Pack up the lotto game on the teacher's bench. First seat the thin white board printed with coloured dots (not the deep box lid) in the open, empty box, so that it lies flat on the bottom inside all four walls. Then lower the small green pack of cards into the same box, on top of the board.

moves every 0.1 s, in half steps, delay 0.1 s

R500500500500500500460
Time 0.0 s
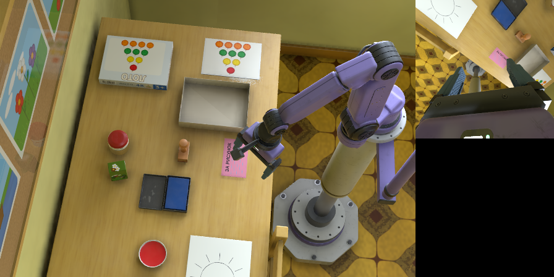C564 R537868413485599500430489571094e598773430

R499502502498502499460
R497506505496506495460
R494514513491514492500
R491522520486520488460
R486526524484524484485
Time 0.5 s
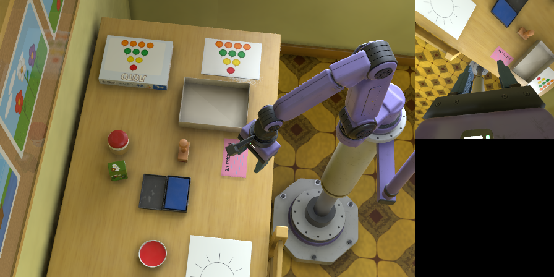C564 R535871416491599495437498578046e593773432

R483528525484526484500
R484528528481528485500
R481526528480530487500
R479522527481530489500
R477522528481528492500
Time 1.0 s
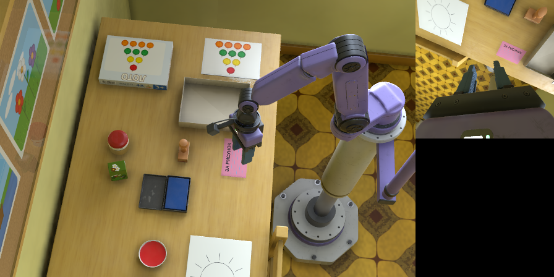C564 R530878423501598478462521590041e578775438

R474522531481530492500
R473522533480530494500
R472520534479530495500
R471520536481532497500
R470520540482532498500
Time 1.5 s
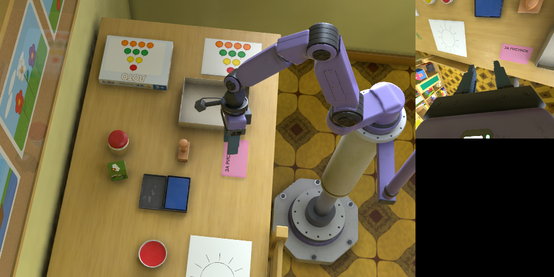C564 R522884432497591459490540591041e566779448

R470518545482532498500
R470518545481532499500
R469520549483532500500
R470520555484532502500
R471520558485532504500
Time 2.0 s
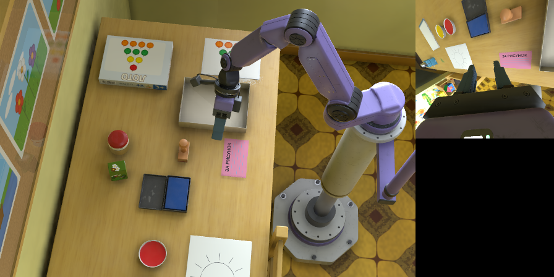C564 R514889446483583447518555581041e557785462

R473520561487534505500
R475520565488534504500
R477520569488534504500
R479522570489534505500
R481522574489536505500
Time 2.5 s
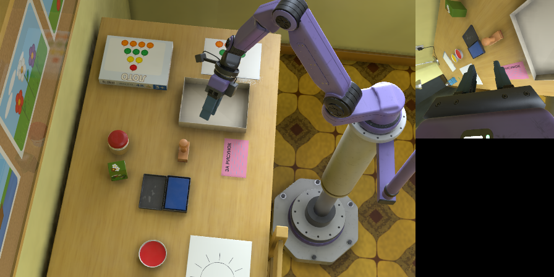C564 R507895464462575446540566564041e553792478

R486524578491536506500
R491526581492536504500
R495526583494536506500
R501526585494536506500
R506526588494536506500
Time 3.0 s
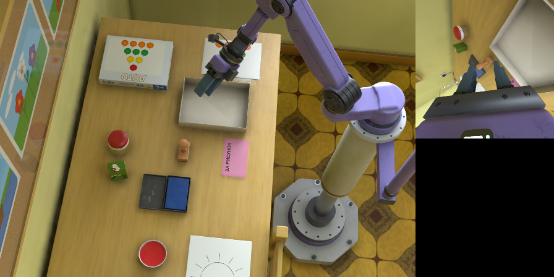C564 R505902487441569458555573542041e555800494

R510528589497536505500
R516530588498536503500
R522532589498538503500
R526532590498538503500e528534541
R533534590499536502500e532534538
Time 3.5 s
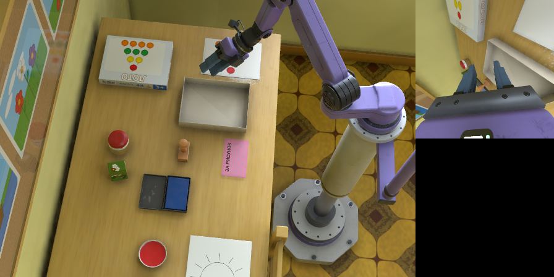C564 R509911512427565479562576518041e561809508

R538536586499536502500
R542534584500536500500
R546534579500534500500
R540528563500528500500
R526518544501520498500
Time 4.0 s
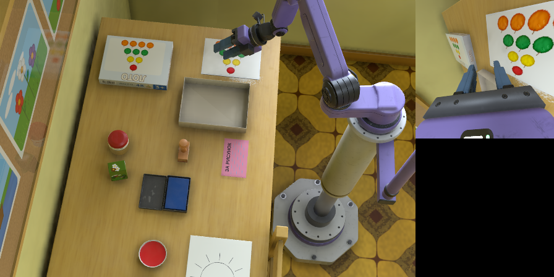C564 R521920534423564503564577497041e570818518

R513510523501510498500
R506504509500504500500
hold
hold
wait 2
R498500499
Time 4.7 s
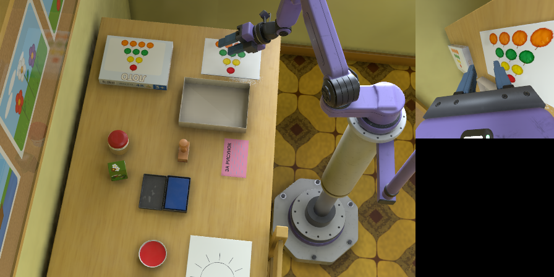C564 R522921537424564507564576494041e571819519

hold
R498500499
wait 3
R501506498
R502516497
R504526498
R505532496
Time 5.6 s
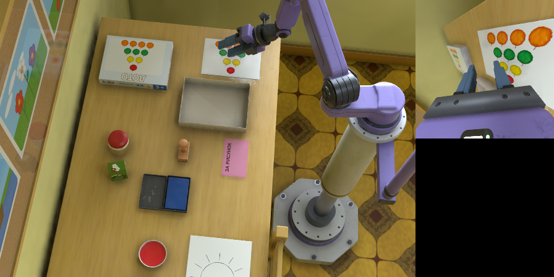C564 R523926536424564507564577494041e570822520

R508532496
R513526495
R534514492
R559510484
R576510481
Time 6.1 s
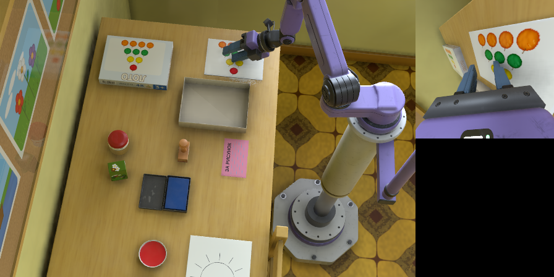C564 R530929534423563507563577494039e575826523

R581510480
R577508479
R566506482
R548498489
R536490493498500499500e534488496
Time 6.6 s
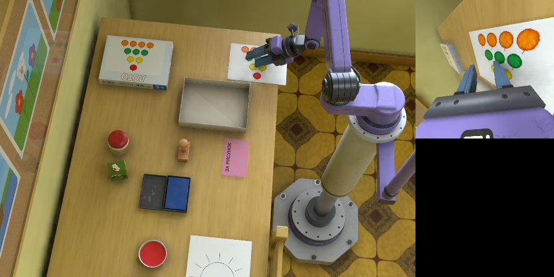C564 R547929530423564507563577494041e591825528

R551486493501500503500
R573486492502500508500
R593492491500500510500
R600498491499500512500
R589508490501500513500
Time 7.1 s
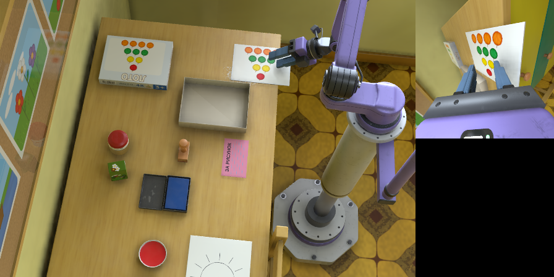C564 R569926528419558508557582494041e617826530

R572518490501500513500
R545524494500500510500
R520522499502500508500
R506512499
R502504501
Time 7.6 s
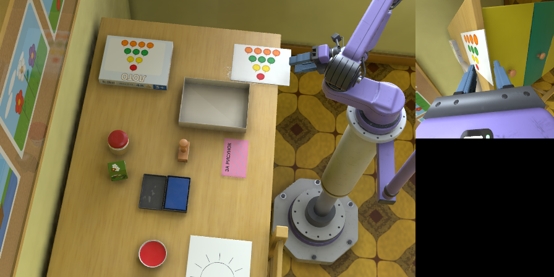C564 R579931527414550509550587495041e634836531

hold
hold
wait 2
R493504500
R484510502
R474516502
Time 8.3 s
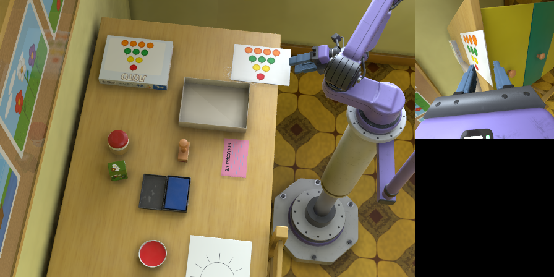C564 R578932527414550508550587495041e632837531

R467520502
R472518503
R482512502
R492506502
hold
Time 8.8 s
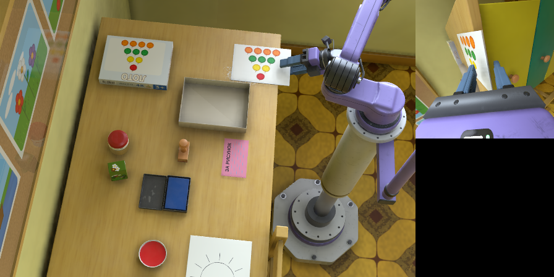C564 R572936528414550508550587495041e625841533

hold
R500500500500500500460
hold
hold
hold
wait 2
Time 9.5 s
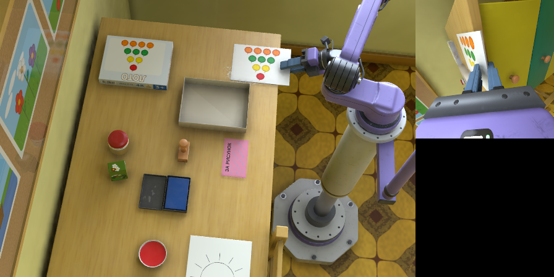C564 R572936528413549509549587495015e626841533

hold
hold
R497494501
R493480500
R487458501
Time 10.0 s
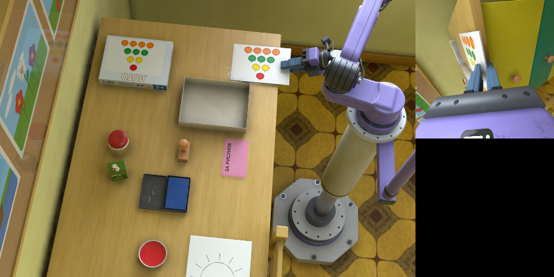C564 R571934528412547509547588495013e625839533

R482440502e464426485
R476430503e457414478
R473424504
R466420504
R458420501
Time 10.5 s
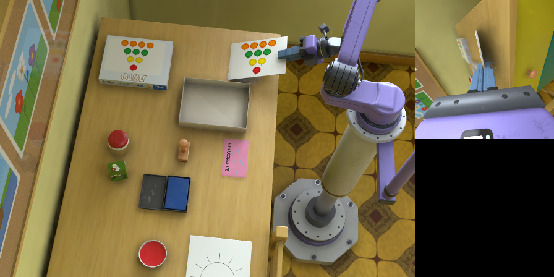C564 R565915529413548509548587495002e615818528

R450430488
R447446474
R445466453
R445486434e449488458
R447498421e447500443
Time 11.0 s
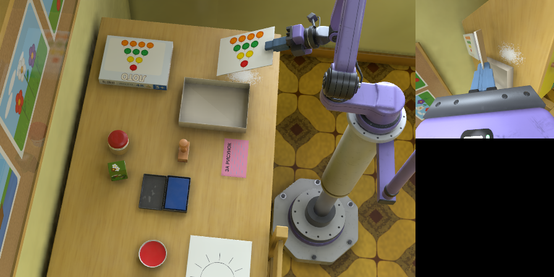C564 R551901521414551509550586495002e599804517

R448502416e444504433
R445502417e440504435
R446502415e437504433
R450502420e439504430
R454502428499498502500e444504433
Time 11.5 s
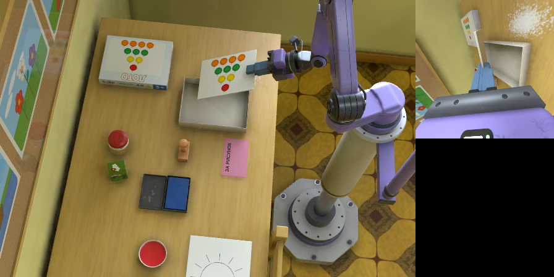C564 R536901498414550509550586495002e582805498

R464502447
R479500467e472502467
R490500483
hold
R500500500
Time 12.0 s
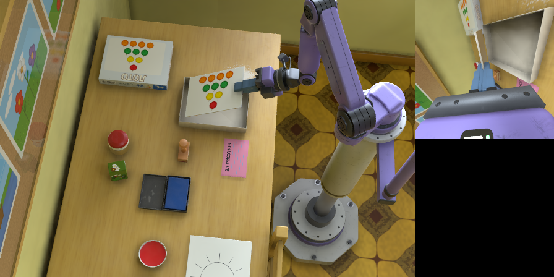C564 R530901487414550508550587495002e575806490

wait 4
R501498503
hold
R500500500
hold
hold
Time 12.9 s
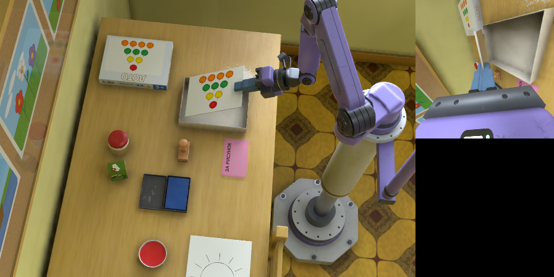C564 R530901487414550508550587495002e576806490

R497508501
R496518499
R493530500501500498500
R490538500
R488538499
R491532499
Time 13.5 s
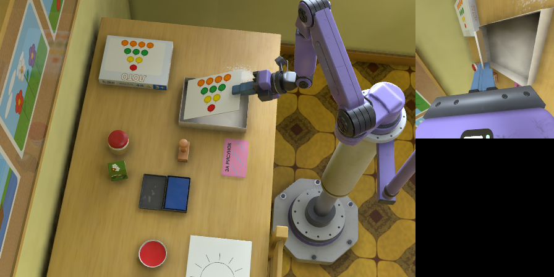C564 R527910488414550508550586495002e571814493

R493522500
R494514501501500498540
R497506501500500500540
R500500500500500500540
R502500501500502500540
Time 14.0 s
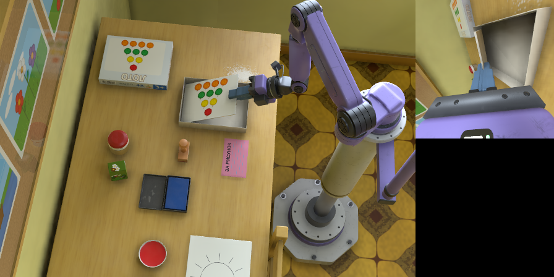C564 R526913488414550508550586496005e569818493

R500500500500500500531
hold
R500500500
R503508499499500497500
R506516499499502494500
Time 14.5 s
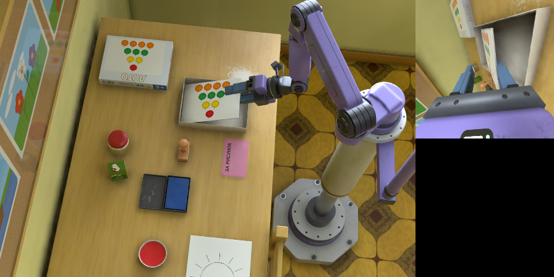C564 R526913488414551508551586496051e569818494

R507526500498502492500
R510534500499500487500e497512498
R513534499498500482500
R511528498497500476500
R510518500496500471500
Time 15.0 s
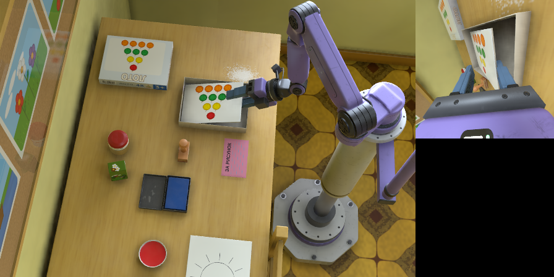C564 R529921487421561508561579494051e567819493

R511510498497500469500
R516500498497500469500
R516494498497500472500
R511490498500500483500
R508492498498500492500
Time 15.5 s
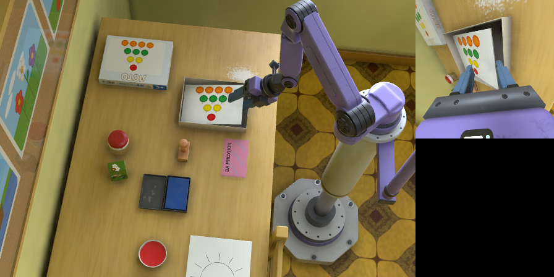C564 R533922487441580506580559492051e564808486

R506496499
hold
hold
R500488500
R501476498503498499500
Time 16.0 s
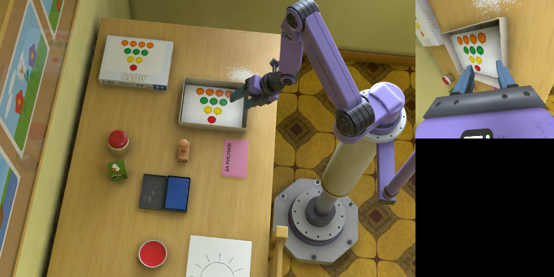C564 R534920487443582505581558492051e565806485

R492466490504494501500
R479458481509488501500e508462450
R462462474515480503500e500470435
R447468467520476506506
R441472462521474505500
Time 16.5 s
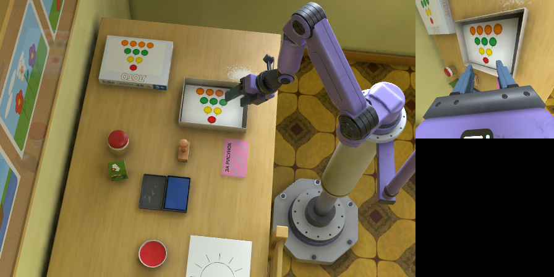C564 R526910481440580506580559510051e566798472

R439474461521472505500
R439478461523472506500e477492455
R440482460523472506500e470496463
R440490460523472506500e470502465
R439496461521472505500
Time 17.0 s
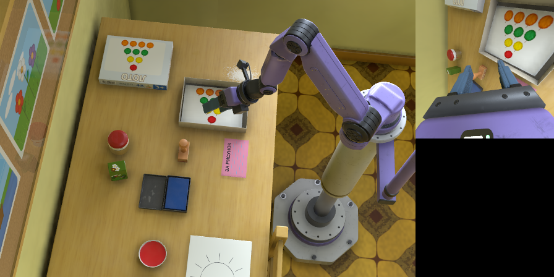C564 R509905470435575506570557543057e559796459

R439498461521472505500e472510469
R440498460523472506500e471512471
R440498460523472506500
R440498460521472505500
R441498462521472505500e474514475
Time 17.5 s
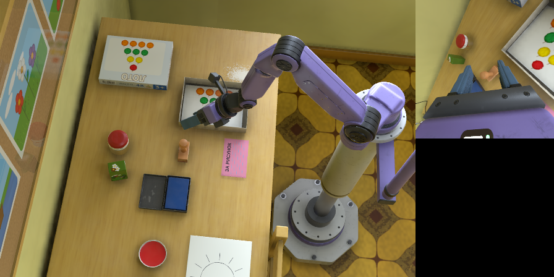C564 R492905459430571503552547572057e552800450

R442500461521472505500
R439502461522472507500
R440506460523472506500
R441510458521472505500
R440514460521472505500
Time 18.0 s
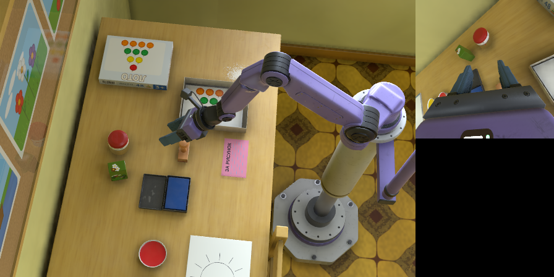C564 R475906447426568498527532591057e545806443

R442518461523472506500
R442520461523472506500
R442522461521472505500
R442520461521472505500
R445518460520474506500
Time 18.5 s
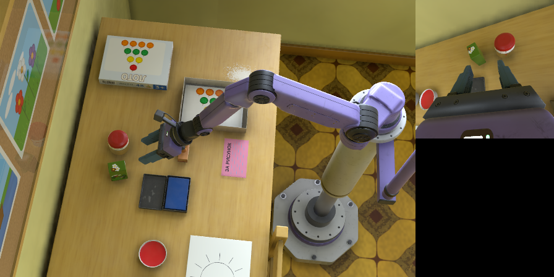C564 R459912436425565492499512599057e538817437

R450518464518476505500
R464514475515482503500
R477508484509488501500
R488504492
hold
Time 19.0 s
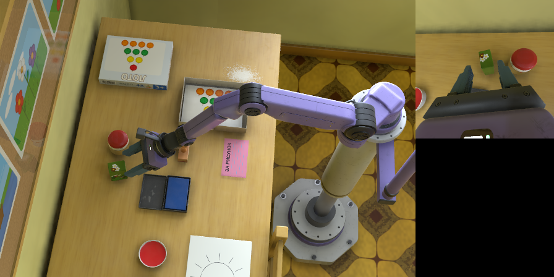C564 R450915430425565488484500599057e534824435

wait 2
R494504498
R487510498
R478520497
R471528497e491546496
R466530496e492552497
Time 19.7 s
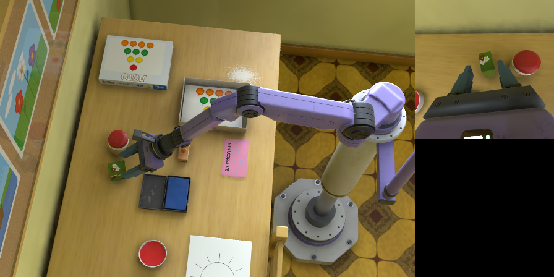C564 R446918429425565488485500599057e532831435

R466528496e489550498
R474520499
R485514497
R491506499
R497502501
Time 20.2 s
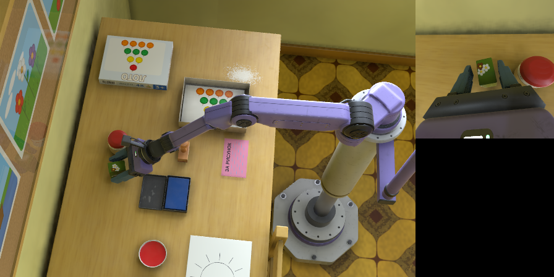C564 R439924428425565488485500599057e529839435

hold
R501500498502500501477
hold
hold
hold
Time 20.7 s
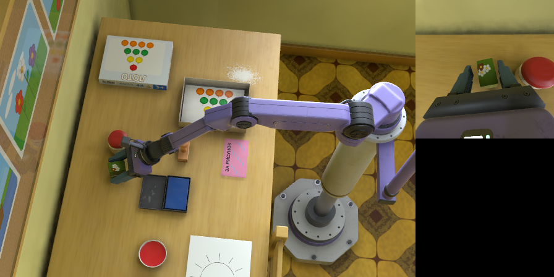C564 R439924428424564489485500599057e530840434

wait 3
R500500500500500500497
hold
hold
R500488500
R500472500
R502452501
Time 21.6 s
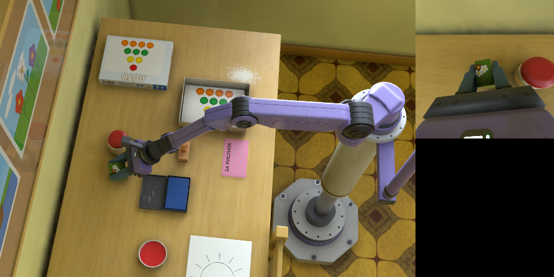C564 R439922428424564488485500599036e530837434

R503436502
R507426507
R515428513
R531444528
R550460544
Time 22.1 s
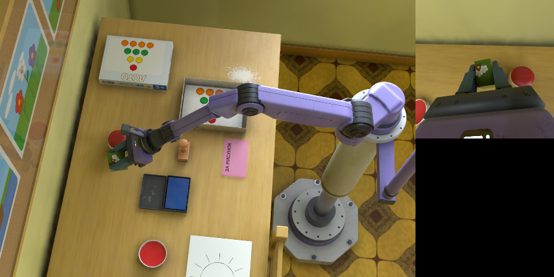C564 R442904430424564488485500599036e534819436

R567478555
R577492561
R581498566
R582500568
R582502568
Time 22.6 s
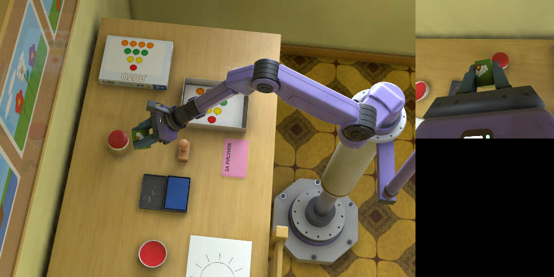C564 R462900447424564489485500599036e544807447

R581502566
R581502566
R582502568
R581500569
R581502566
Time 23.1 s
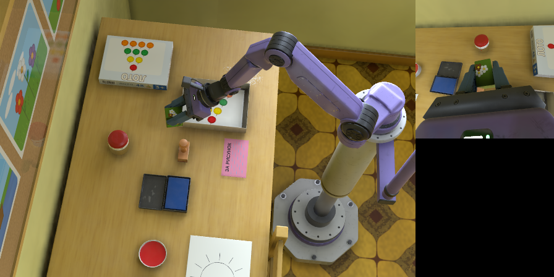C564 R485900466424564488485500599036e553801462

R581502566
R577504564
R567518558
R557536548
R543550534
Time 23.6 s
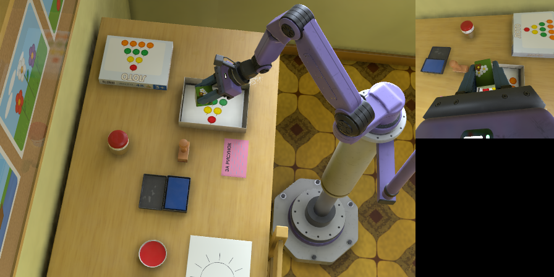C564 R505903483424564488485500599036e561802480

R529558525
R518550517
R510534509
R505516503
hold
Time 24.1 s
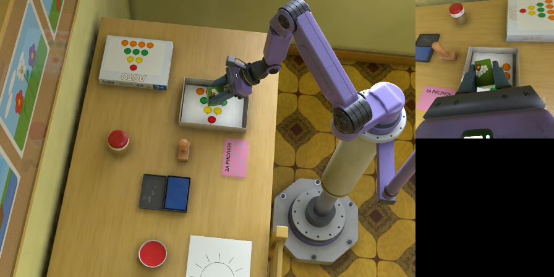C564 R512915488424564488485500599036e560812489

hold
hold
R500508500
R500520500
R500528500
R500532500
